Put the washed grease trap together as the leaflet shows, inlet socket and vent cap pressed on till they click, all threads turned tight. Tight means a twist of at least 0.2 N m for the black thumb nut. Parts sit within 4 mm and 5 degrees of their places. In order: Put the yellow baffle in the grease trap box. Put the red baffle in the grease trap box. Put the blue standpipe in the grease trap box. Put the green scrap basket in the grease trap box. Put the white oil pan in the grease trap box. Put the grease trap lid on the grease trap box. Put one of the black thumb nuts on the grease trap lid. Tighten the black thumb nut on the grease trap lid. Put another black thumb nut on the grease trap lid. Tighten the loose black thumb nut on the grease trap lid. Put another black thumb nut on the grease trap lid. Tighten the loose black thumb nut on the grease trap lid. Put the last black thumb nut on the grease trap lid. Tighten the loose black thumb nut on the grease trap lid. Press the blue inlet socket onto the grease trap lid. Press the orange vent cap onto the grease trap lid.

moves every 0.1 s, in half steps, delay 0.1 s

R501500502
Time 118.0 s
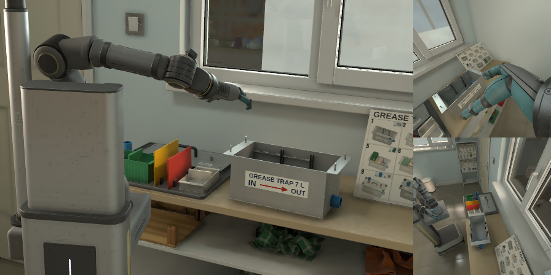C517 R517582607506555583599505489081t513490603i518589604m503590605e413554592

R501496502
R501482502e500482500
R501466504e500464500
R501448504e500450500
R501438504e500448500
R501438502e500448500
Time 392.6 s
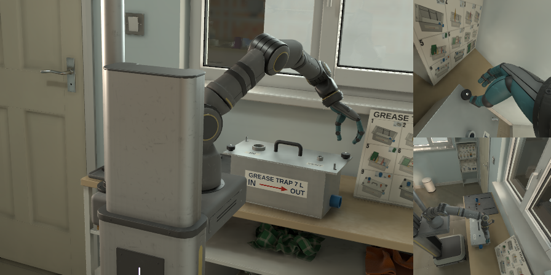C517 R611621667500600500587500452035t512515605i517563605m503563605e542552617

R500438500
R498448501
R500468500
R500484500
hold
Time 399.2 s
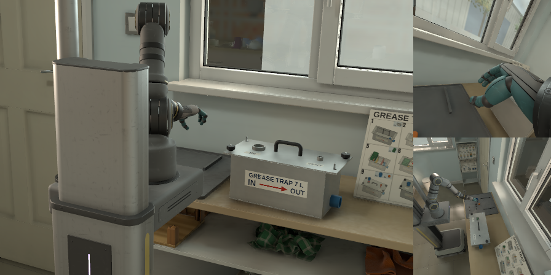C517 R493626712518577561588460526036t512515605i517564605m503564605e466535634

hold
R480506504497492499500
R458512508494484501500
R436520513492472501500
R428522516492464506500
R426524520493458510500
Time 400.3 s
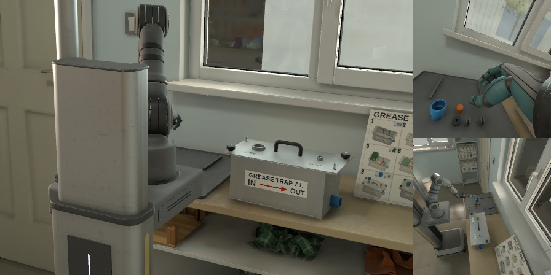C517 R470633718488580559572466561036t512515605i517564605m503564605e466536637

R451516517514456498500
R453514512515456494500
R455514507513456490500
R457514502513458485500
R457514497512458484500
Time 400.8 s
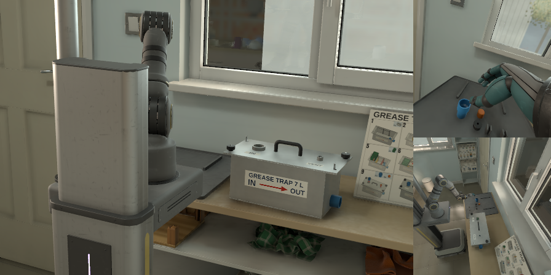C517 R458636722470575559547458578036t512515605i517564605m503564605e468541644

R456514495512460482500
R455512498511460480500
R454512500511460480500
R454514505507460477500
R456512509504462474500
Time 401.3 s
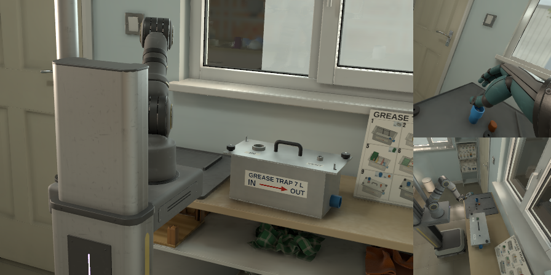C517 R447640722463575554514447584036t512515605i517564605m503564605e468546648

R454512509499464472500
R452512510495468469500
R450512511488470468500
R449512514482476469500
R451514513474492476500
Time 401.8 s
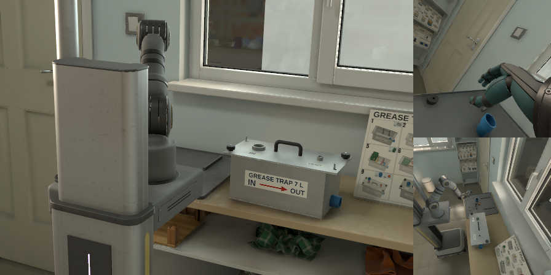C517 R437643724467584543479449583036t512515605i517564605m503564605e465547649

R453514512470510482500
R458514510468524488500
R462512508469532490500
R466514506472536491500
R467516506474538490500
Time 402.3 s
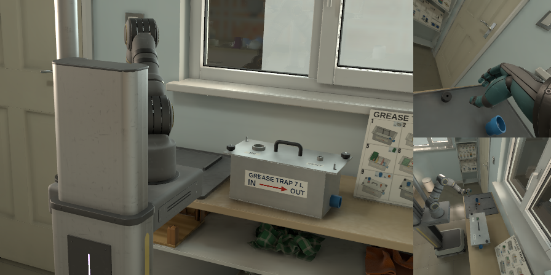C517 R427647726481595524479472594036t512515605i517564605m503564605e456546647

R470518507474538492500
R471518508476540491500
R471522508478540490500
R469520509482536488500
R475520507486530489500
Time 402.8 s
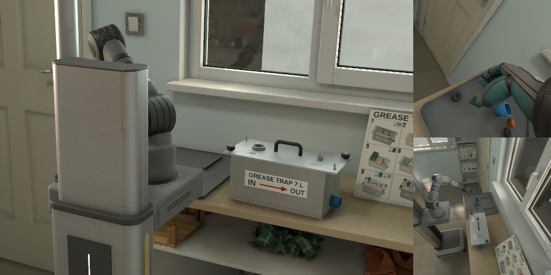C517 R420652727492599507507493600036t512515605i517564605m503564605e432554641

R483520505491524489500
R493516503494516492500
R497508503
hold
hold
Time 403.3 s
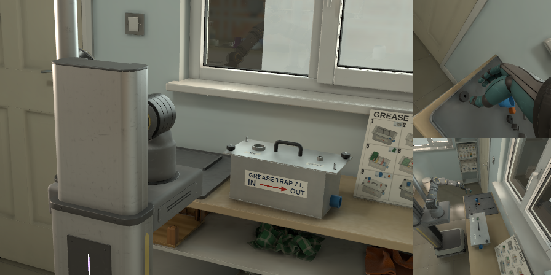C517 R416656728500600500523500597036t512515605i517564605m503564605e417568635

hold
R504520498
R505540496
R503560497
R501564497
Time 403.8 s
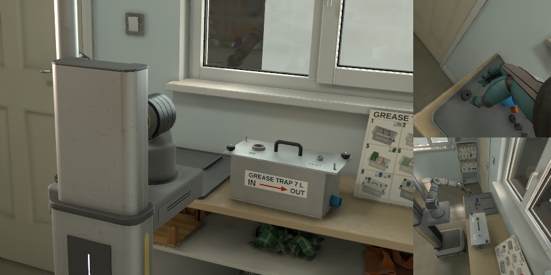C517 R416660728500600500524500597036t512515605i517564605m503564605e416570635

R502558499
R504544498
R502526499
hold
hold
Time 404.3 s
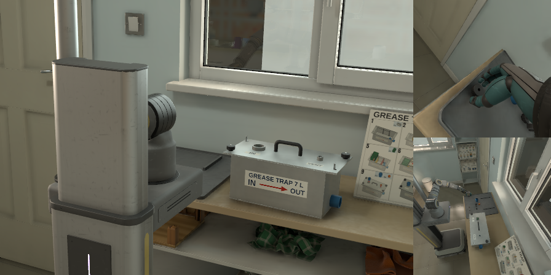C517 R416671727500600500523500597036t512515605i517564605m503564605e416577638

Rt500504500i500497500m500497500
Rt500506500i500495500m500495500
Ri500495500m500495500
Rt500506500i500495500m500495500
Rt500505500i500495500m500495500
Rt500505500i500495500m500495500
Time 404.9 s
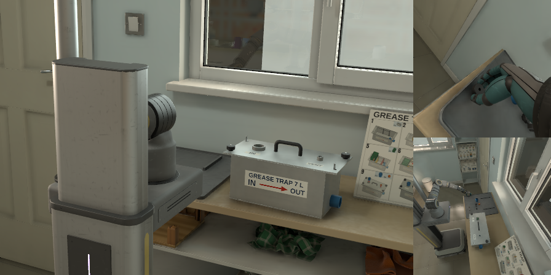C517 R416671727500600500523500597025t512521605i517558605m503558605e416577638

Rt500500499i501500500m500494500
Rt501506498i500497499m500499499
Rt501514496i500492498m500498498
Rt501516496i499491498m500498498
Rm500496499
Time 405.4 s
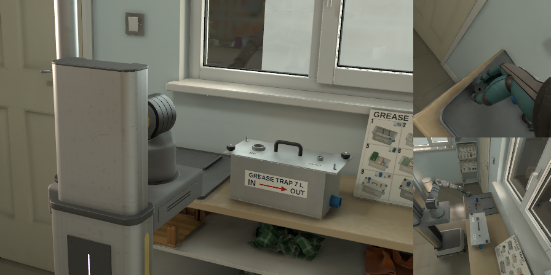C517 R416671727500600500523500597021t513523604i518556605m503556605e416577638

Ri499491497m500495498
hold
Ri500490497m501495498
Rt501514496
hold
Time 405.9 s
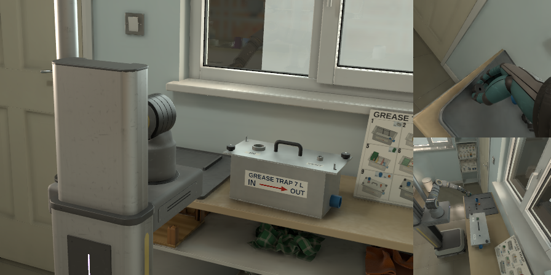C517 R416671727500600500523500597020t513524604i518556605m503556605e416577638

R504496500
R516478497t501515495i499490497
R535456495m500495498
R565440489502502499500t501516495
R592436486i499489497m500494498
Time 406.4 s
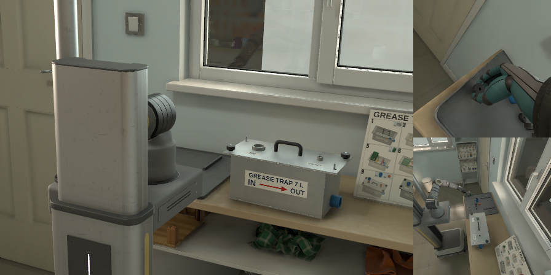C517 R419668727500600500523500597019t513524604i518556605m503556605e417574638

R612440481503500501500t502517495
R624448478i499488497
R630454478502490499500
R630458478502480499500i499488496
R624458478502472499500
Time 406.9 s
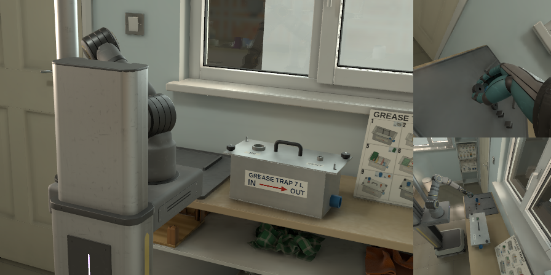C517 R442656722500600502523498597019t513524604i518556606m503556605e434552641

R616458481502468499500
R606462482499466498500
R598466485499468498500
R592470486499468498500
R589470485498470501500
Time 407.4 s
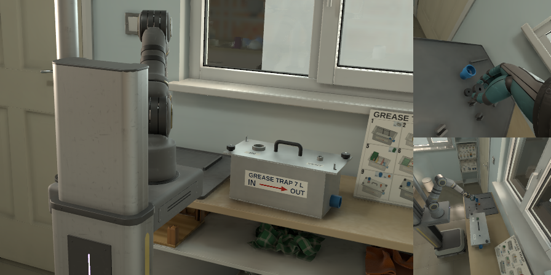C517 R467647718501600503499497600019t513524604i518556605m503555605e470540641

R589472485498470501500
R592470486498470501500
R603466485498468501500
R617460483498464501500
R630456482498466501500
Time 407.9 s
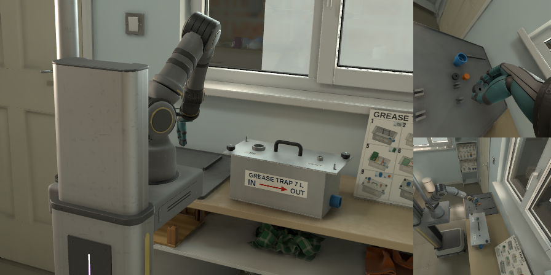C517 R487641714502600502475498597019t513524604i518556605m503555605e502543629

R635454480498472501500
R633456479498482501500
R630458478496492502500
R626460479496500502500t501518494
R622460479497506503500
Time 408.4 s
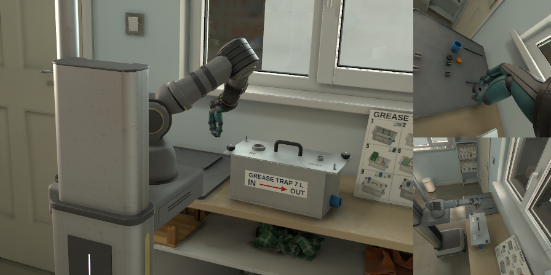C517 R516631709501600502457499590019t513524604i518556605m503555605e523557613

R606466482e517526484
R585474484498504501500e514522492
R551484493
R525492498
hold
